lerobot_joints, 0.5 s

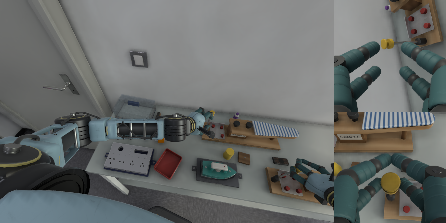R joints -28 53 5 111 51 -26 88, 486 -364 1004, 78 20 -59, 25 -97 0, 0, tips 18 -6 130, 19 8 130, -19 17 131, -19 -17 131. L joints 37 37 -70 115 4 -56 67, 511 20 1055, 74 -36 -57, -59 7 -80, 25, tips 19 21 131, 19 -21 131, -19 -21 131, -19 21 131. Torso joints 875. Base. Head 23 52. Camera 121 29 1569, 57 24 -79, 39 -92 0
{"right_j1.pos": -27.7, "right_j2.pos": 53.1, "right_j3.pos": 5.5, "right_j4.pos": 110.9, "right_j5.pos": 51.3, "right_j6.pos": -25.6, "right_j7.pos": 88.0, "right_grip.pos": 0, "right_thumb_x.pos": 18.4, "right_thumb_y.pos": -5.5, "right_thumb_z.pos": 130.4, "right_index_x.pos": 18.6, "right_index_y.pos": 8.2, "right_index_z.pos": 130.5, "right_middle_x.pos": -18.6, "right_middle_y.pos": 17.4, "right_middle_z.pos": 130.6, "right_ring_x.pos": -18.6, "right_ring_y.pos": -16.8, "right_ring_z.pos": 130.7, "left_j1.pos": 37.4, "left_j2.pos": 36.7, "left_j3.pos": -69.6, "left_j4.pos": 115.2, "left_j5.pos": 4.5, "left_j6.pos": -55.6, "left_j7.pos": 67.5, "left_grip.pos": 23, "left_thumb_x.pos": 18.6, "left_thumb_y.pos": 20.8, "left_thumb_z.pos": 131.3, "left_index_x.pos": 18.6, "left_index_y.pos": -20.6, "left_index_z.pos": 131.2, "left_middle_x.pos": -18.6, "left_middle_y.pos": -20.8, "left_middle_z.pos": 131.0, "left_ring_x.pos": -18.6, "left_ring_y.pos": 20.9, "left_ring_z.pos": 131.0, "t1.pos": 875.0, "forward.pos": 0.0, "left.pos": 0.0, "turn_left.pos": 0.0, "pan.pos": 23.0, "tilt.pos": 51.7}

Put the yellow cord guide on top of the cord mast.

{"right_j1.pos": -28.4, "right_j2.pos": 53.4, "right_j3.pos": 6.9, "right_j4.pos": 112.1, "right_j5.pos": 51.3, "right_j6.pos": -26.7, "right_j7.pos": 88.7, "right_grip.pos": 30, "right_thumb_x.pos": 18.4, "right_thumb_y.pos": -24.5, "right_thumb_z.pos": 131.4, "right_index_x.pos": 18.6, "right_index_y.pos": 25.1, "right_index_z.pos": 131.2, "right_middle_x.pos": -18.6, "right_middle_y.pos": 25.1, "right_middle_z.pos": 131.6, "right_ring_x.pos": -18.6, "right_ring_y.pos": -24.7, "right_ring_z.pos": 131.7, "left_j1.pos": 37.4, "left_j2.pos": 36.8, "left_j3.pos": -69.6, "left_j4.pos": 115.3, "left_j5.pos": 4.4, "left_j6.pos": -55.6, "left_j7.pos": 67.5, "left_grip.pos": 23, "left_thumb_x.pos": 18.9, "left_thumb_y.pos": 21.2, "left_thumb_z.pos": 131.4, "left_index_x.pos": 18.6, "left_index_y.pos": -20.5, "left_index_z.pos": 131.2, "left_middle_x.pos": -18.6, "left_middle_y.pos": -20.7, "left_middle_z.pos": 131.0, "left_ring_x.pos": -18.6, "left_ring_y.pos": 21.2, "left_ring_z.pos": 131.4, "t1.pos": 874.9, "forward.pos": 0.0, "left.pos": 0.0, "turn_left.pos": 0.0, "pan.pos": 23.0, "tilt.pos": 51.7}
